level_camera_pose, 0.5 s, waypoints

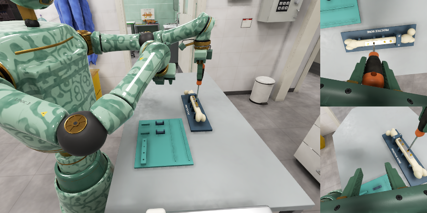R 6 275 621, 12 71 69, 99 -1 -17, 50. L 177 283 698, 4 100 0, 31 -1 95, 33. Base. Camera 1345, -2 54 84, 100 3 0
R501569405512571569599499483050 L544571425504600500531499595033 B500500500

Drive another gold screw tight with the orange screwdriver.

R502569405 L544569425505600499536499593000
